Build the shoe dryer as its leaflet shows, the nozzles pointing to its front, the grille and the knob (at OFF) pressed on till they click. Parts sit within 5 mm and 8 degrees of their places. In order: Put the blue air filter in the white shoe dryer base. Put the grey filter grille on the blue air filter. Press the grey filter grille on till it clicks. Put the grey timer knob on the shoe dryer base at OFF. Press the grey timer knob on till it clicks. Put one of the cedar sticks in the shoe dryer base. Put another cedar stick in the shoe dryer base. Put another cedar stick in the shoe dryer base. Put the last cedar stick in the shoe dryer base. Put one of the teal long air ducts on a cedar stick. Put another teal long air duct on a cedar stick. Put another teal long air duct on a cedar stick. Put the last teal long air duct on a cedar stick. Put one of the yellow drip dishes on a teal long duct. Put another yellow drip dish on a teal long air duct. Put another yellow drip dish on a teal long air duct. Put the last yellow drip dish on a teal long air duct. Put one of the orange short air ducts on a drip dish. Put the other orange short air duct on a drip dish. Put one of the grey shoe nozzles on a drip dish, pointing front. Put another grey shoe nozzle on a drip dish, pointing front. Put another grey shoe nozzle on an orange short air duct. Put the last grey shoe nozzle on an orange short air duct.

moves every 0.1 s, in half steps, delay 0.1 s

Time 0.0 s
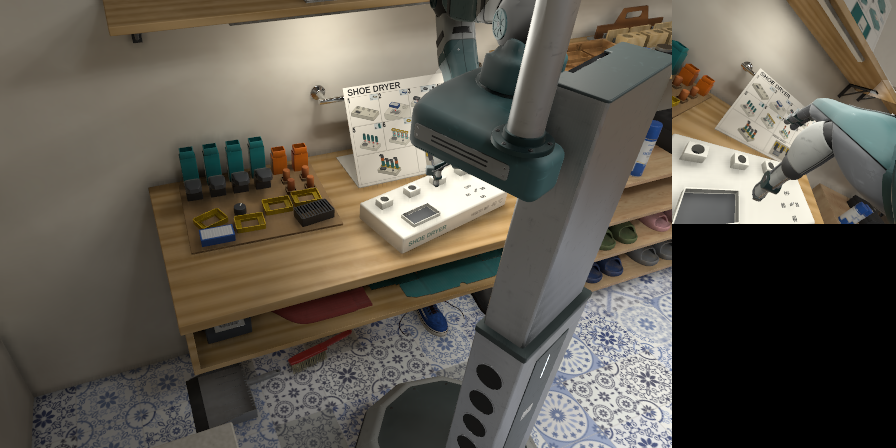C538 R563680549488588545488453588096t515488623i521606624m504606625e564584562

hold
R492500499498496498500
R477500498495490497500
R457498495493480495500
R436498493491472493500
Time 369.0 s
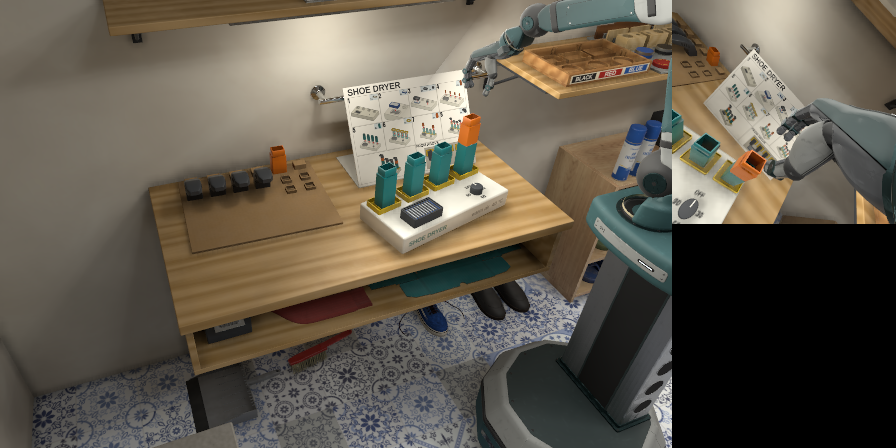C538 R597649601494600498444499583045t515517624i524577625m506577625e672574514

R500534547500506498500
R501570555500508500500
R502590557500508500500
R504596556500508500500
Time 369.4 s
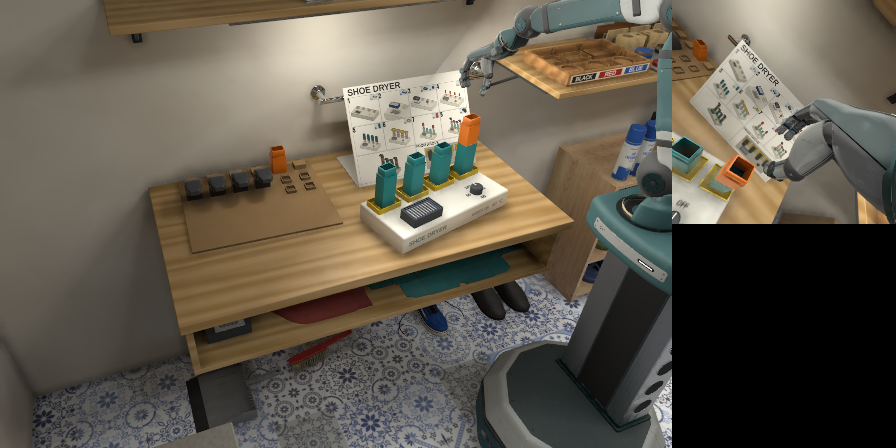C538 R597661611495600497448500585048t515515624i524578625m506578625e666577523

R504598556500508500500
R504598556500508500500
R504594556500508502500
R503588552500508502500
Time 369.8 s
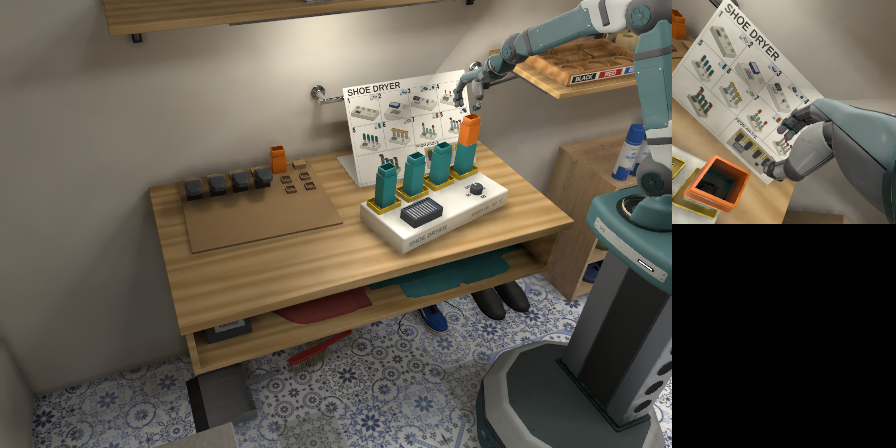C538 R597679622495600497452500588048t515515624i524578625m506578625e660582534

R504574544500506500500
R504554532500504500500
R503532518
hold
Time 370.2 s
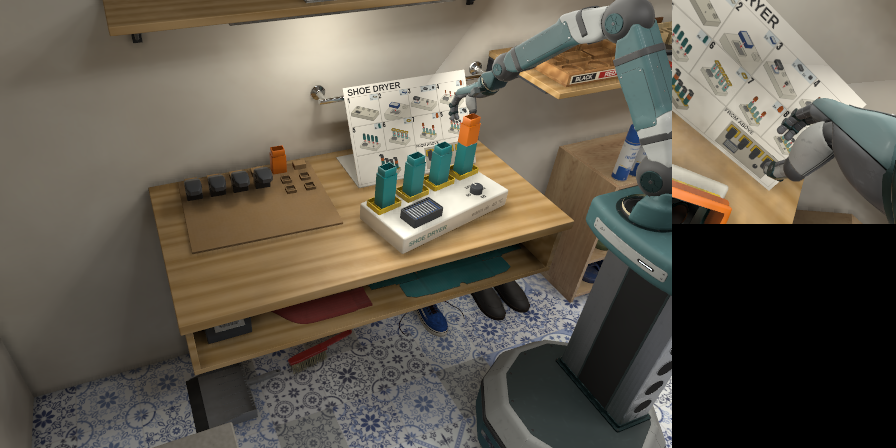C538 R598694631494600496456501590048t515515624i524578625m506578625e654591547

R500502502
hold
hold
B502500500
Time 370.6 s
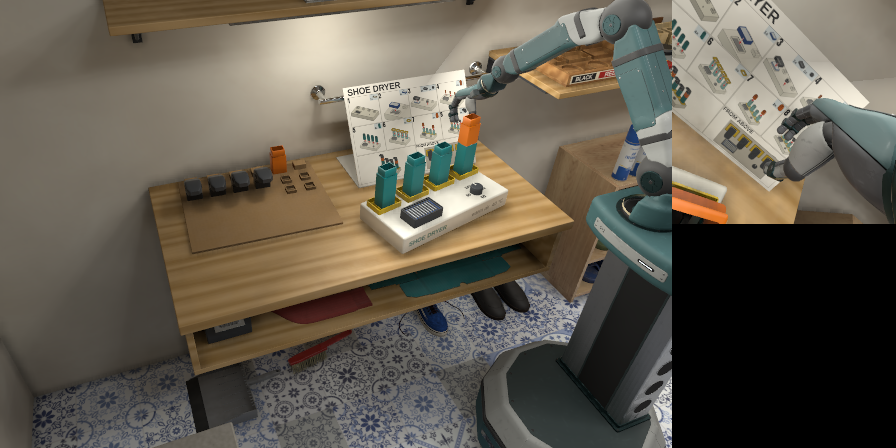C538 R598695631494600497456500590048t515515624i524578625m506578625e654591547

B506500500
B513500500
B521500500
B529500500
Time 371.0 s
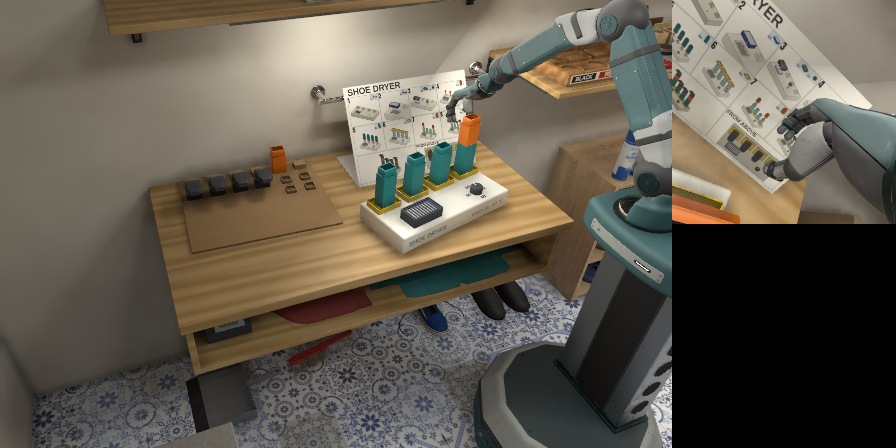C538 R593695629494600497456500590048t515515624i524578625m506578625e649591545

B535500500
B541500500
B547500500
B552500500
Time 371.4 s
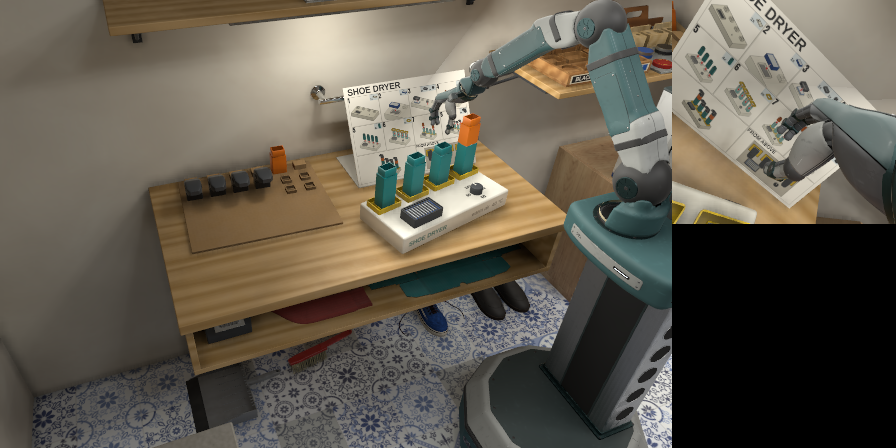C538 R580695624494600497456500590048t515515624i524578625m506578625e638591541

B557500500
B561500500
B565500500
B568500500
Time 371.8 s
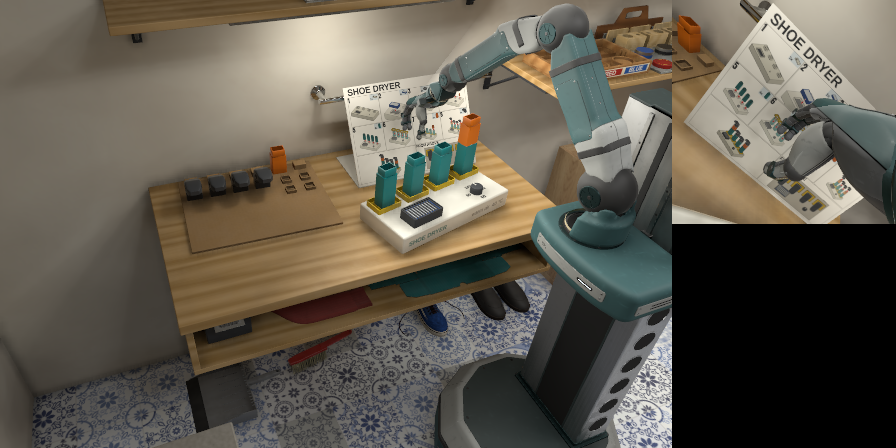C538 R556695615494600497456500590048t515515624i524578625m506578625e616591532

B570500500
B572500500
B573500500
B573500500
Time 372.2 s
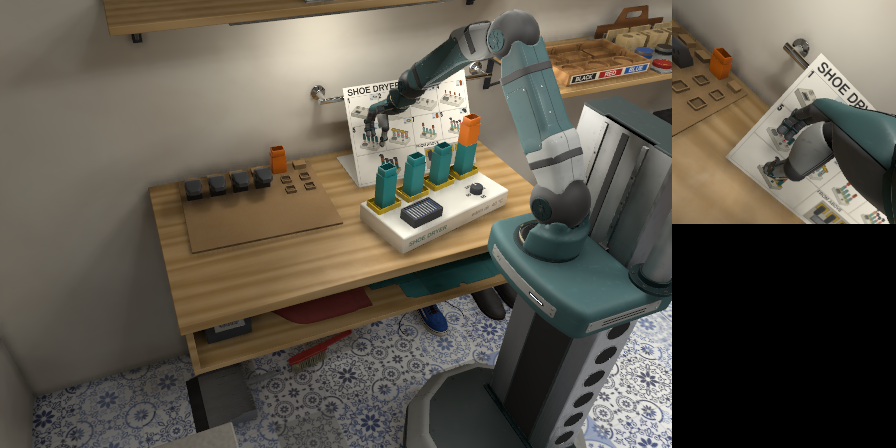C538 R524695602494600497456500590048t515515624i524578625m506578625e580591518

B573500500
B571500500
B569500500
B566500500
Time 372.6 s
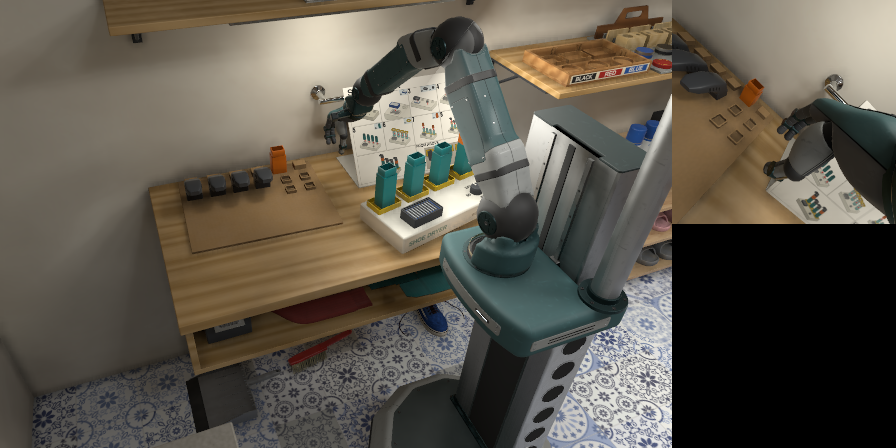C538 R498695592494600497456500590048t515515624i524578625m506578625e558591510

B563500500
B558500500
B554500500
B549500500
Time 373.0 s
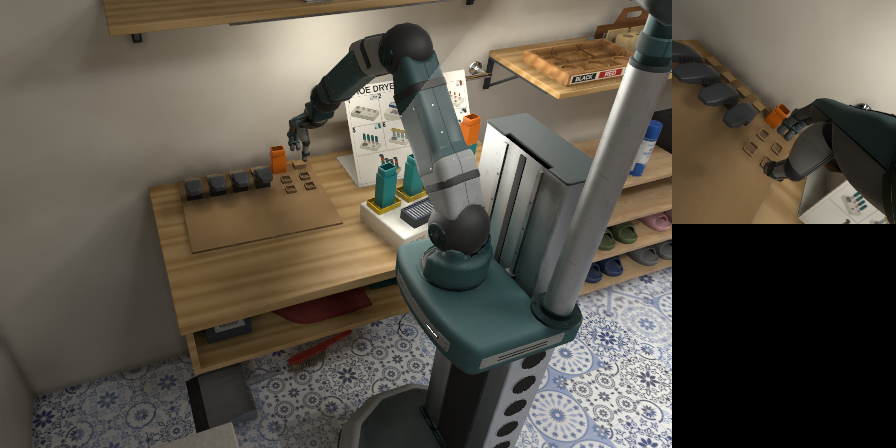C538 R474695583494600497456500590048t515515624i524578625m506578625e533591500

B543500500
B536500500
B530500500
B523500500
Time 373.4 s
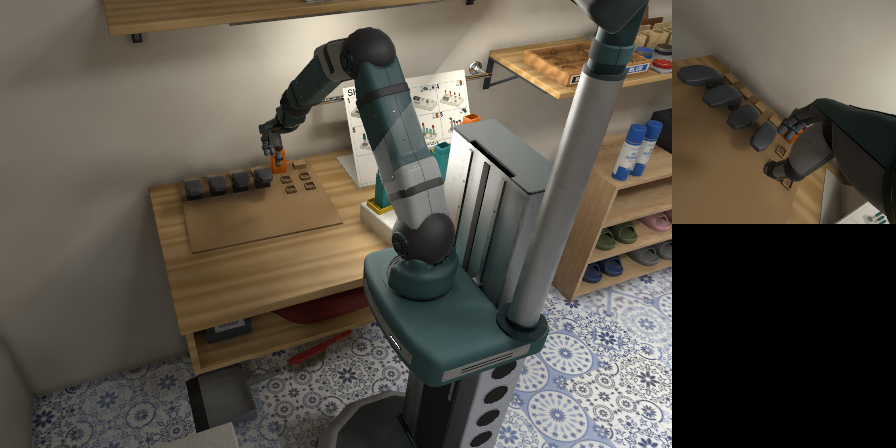C538 R456695576494600497456500590048t515515624i524578625m506578625e512591492

B516500500
B509500500
hold
hold
